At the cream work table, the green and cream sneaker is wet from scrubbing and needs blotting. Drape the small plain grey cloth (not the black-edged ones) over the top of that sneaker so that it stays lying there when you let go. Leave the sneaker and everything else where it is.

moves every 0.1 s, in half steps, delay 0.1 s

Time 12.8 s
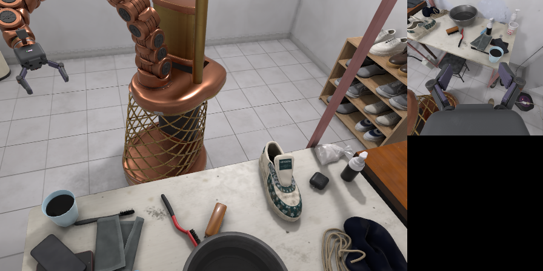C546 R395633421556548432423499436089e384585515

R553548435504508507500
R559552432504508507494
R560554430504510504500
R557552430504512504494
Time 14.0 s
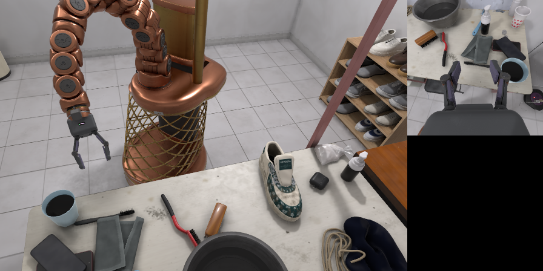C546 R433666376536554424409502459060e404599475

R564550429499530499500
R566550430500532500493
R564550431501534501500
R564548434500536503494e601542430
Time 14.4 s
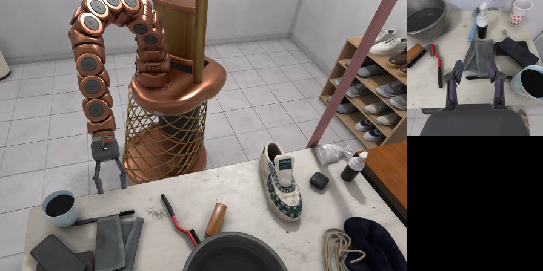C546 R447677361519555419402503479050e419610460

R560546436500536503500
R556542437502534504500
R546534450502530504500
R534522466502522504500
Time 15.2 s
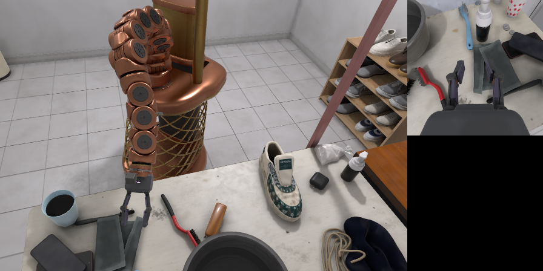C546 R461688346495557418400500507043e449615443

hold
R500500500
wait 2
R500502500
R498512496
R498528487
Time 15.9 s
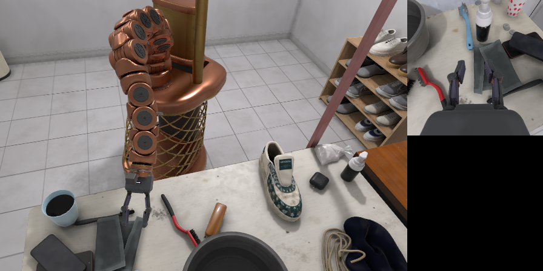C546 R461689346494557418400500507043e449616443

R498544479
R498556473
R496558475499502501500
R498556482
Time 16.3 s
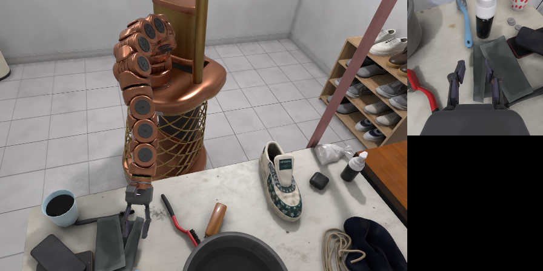C546 R461700340494557418400500507043e453627438

R500542489
R501530496
R499514499
hold
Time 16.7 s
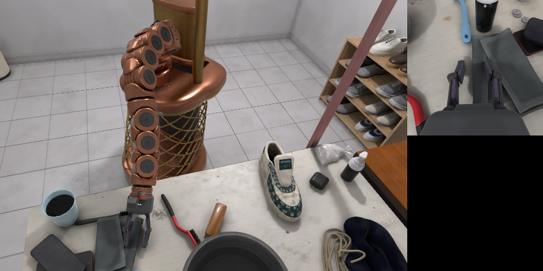C546 R461706339493557418400499507043e456633437

R500508500
hold
R500506500501500499492
hold
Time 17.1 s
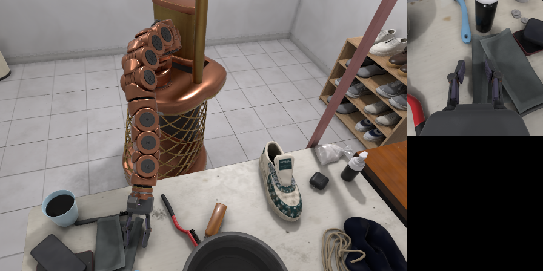C546 R461706339493556418400499508043e456633437

R501506501501500499483
R503506503
R503506503503500497486
R503506503e496492496
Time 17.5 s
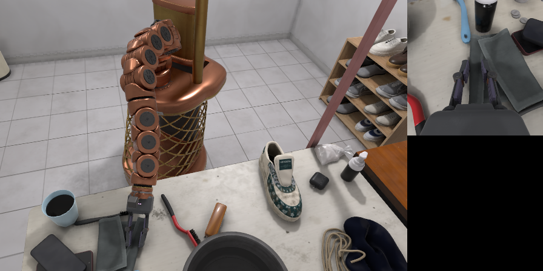C546 R461706339493557418400499508023e456633437

R502504504500500497490e494496495
R503504503500500497491
R503504503501498499493
R502504504501498499495
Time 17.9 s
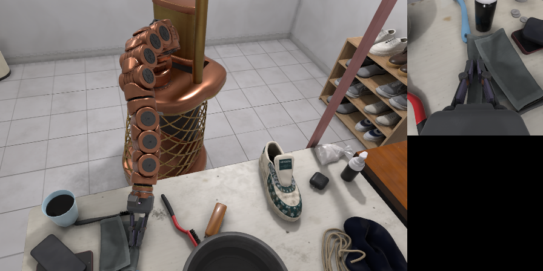C546 R461706340493556418400500508007e455632437

R502504504501500499500
R502504504
hold
R502504504
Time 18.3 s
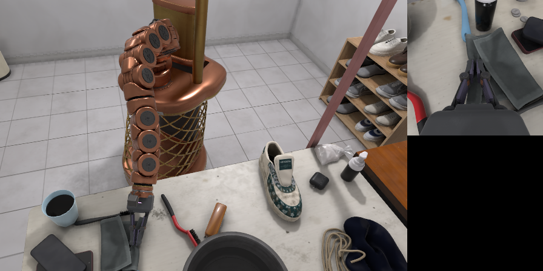C546 R461706340493556418400500508006e454632438

hold
hold
hold
hold
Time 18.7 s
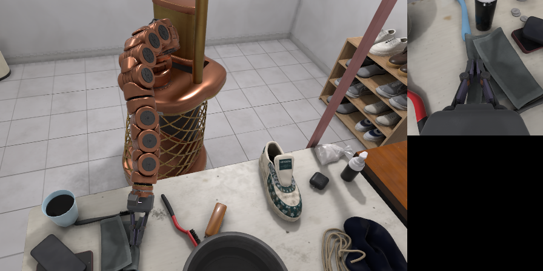C546 R461706340493556418400500508006e454632438

R502484504
R502462504
R500432506
R499408504
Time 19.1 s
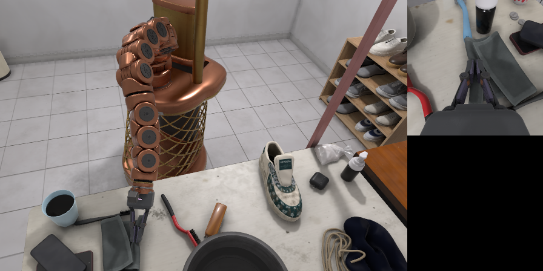C546 R461698341493557418400500508006e453625438

R499396507
R499400510
R497396509
R500396506e508424529
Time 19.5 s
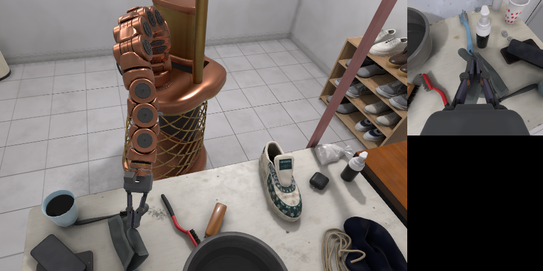C546 R461676343493557418400500508006e455605443

R506398508500498500500e493444534
R513394512e489450539
R532402522500496500500e501450540
R550420528501492501500e514454538
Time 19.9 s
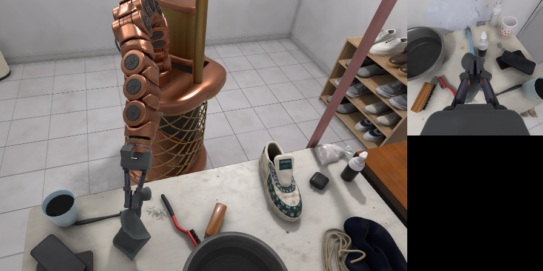C546 R464655346495557418400500506006e454593451

R569436534500490500500
R583458540500488500500
R592480542500488500500
R593496544500488500500
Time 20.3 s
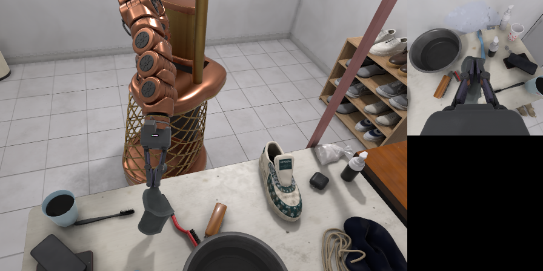C546 R481645354501556417400500499006e461586458

R595504545500486500500
R595508545500484500500
R598512545500484500500
R599512543499486499500
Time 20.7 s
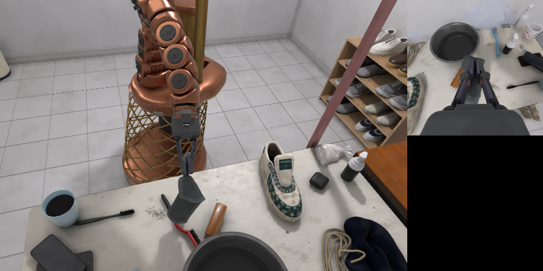C546 R502646364509556418401499489006e473583464

R596512543500486497500
R595512545501486499500
R596514543500486500500
R598512545500484500500
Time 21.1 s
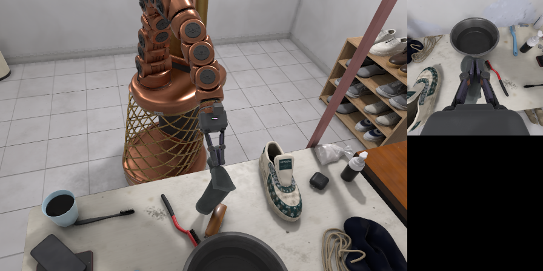C546 R523648373517555418402500479006e487582470

R596512543500484500500
R596508543500486500500
R596510543500486500500
R595508545499486499500
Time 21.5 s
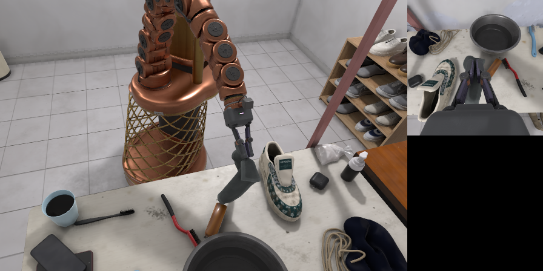C546 R544650383525555420405500470006e498584475

R592508542499486499500
R583508540500486500500
R565504530500490500500
R543502521500492497500
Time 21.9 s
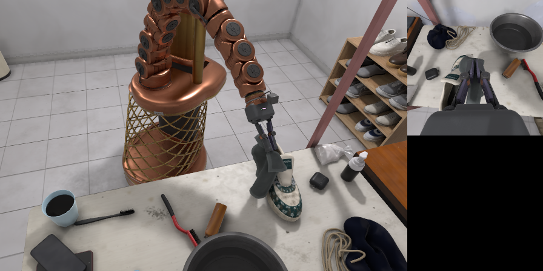C546 R561652391532555423408499462006e508586479

R522500509
R506498503500498500500
hold
R500500500
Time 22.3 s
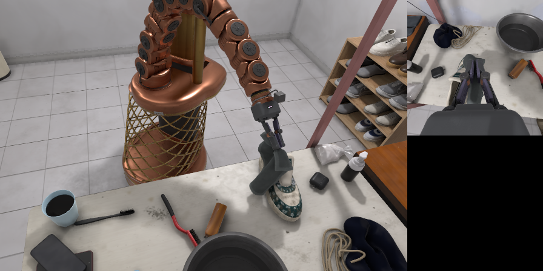C546 R564652392533555423408500460006e509586480

hold
hold
hold
hold
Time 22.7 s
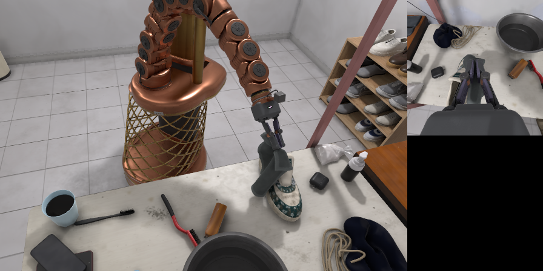C546 R564652392533555423408500460006e509586480

hold
hold
hold
hold
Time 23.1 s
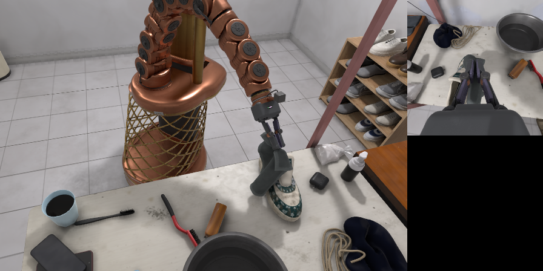C546 R564652392533555423408500460006e509586480

hold
hold
hold
hold
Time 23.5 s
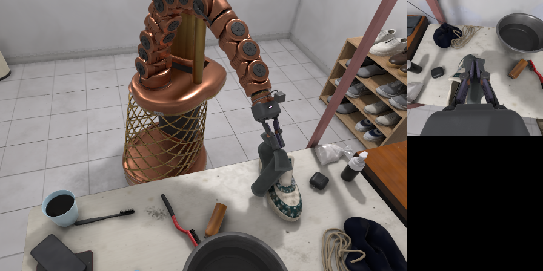C546 R564652392533555423408500460006e509586480

hold
hold
R519502504
R538506506
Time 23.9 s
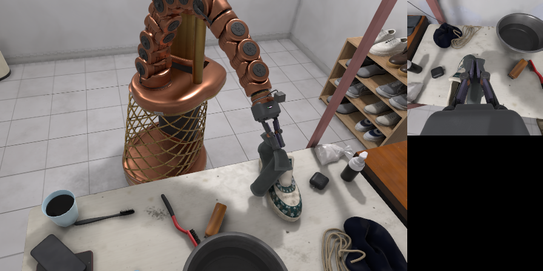C546 R565652392533555423408500460006e510586479

R558512508
R567514511500500500500
R571520512
R570520510500498500500
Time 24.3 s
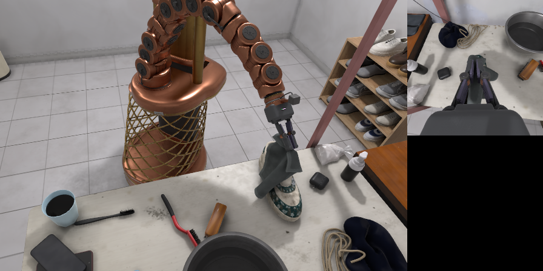C546 R579655394533555424408500460006e520591479

R564530508
R557540509500500500500
R550544508500500500500
R544548508
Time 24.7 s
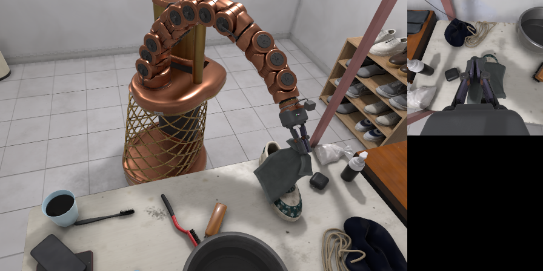C546 R592663396533556424408500460006e531599478

R536550506
R524550503501498499500
R516552504503498500500
R510550504
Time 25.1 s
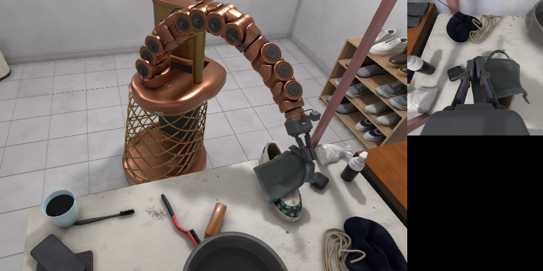C546 R598674397533557425408500460006e537607478

R507542501
R503534500
R501518501501500501500
R499506499
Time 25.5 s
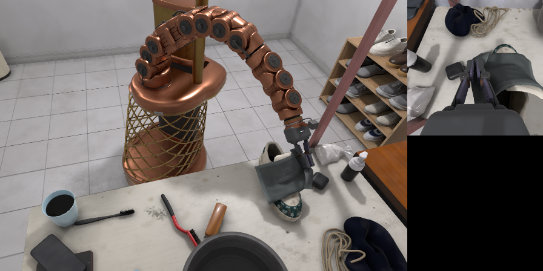C546 R599682397533557425408500460006e540612477

R499500499500500500500
hold
hold
hold
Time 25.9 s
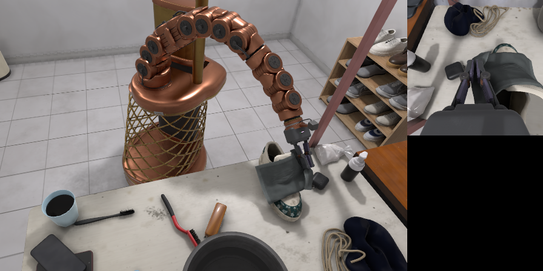C546 R599682397533557425408500460006e540612477

R499500501500500500516
R500498500500500500530
R503496500
R504496501500500500526
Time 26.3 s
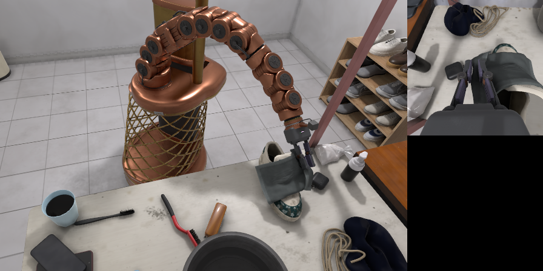C546 R599681397533557425408500460021e540612477

R509496503
R510492501500500500515
R507478504
R502462507500500500511
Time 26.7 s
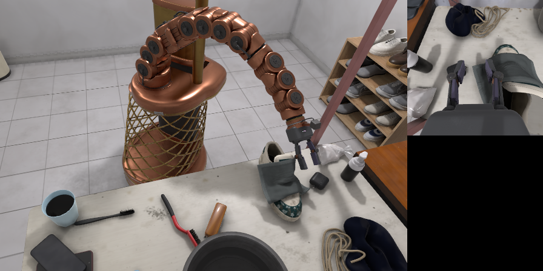C546 R601679397532558425408500460044e541611478

R500442511
R498428514500500500525
R494418521
R488416527500500500528
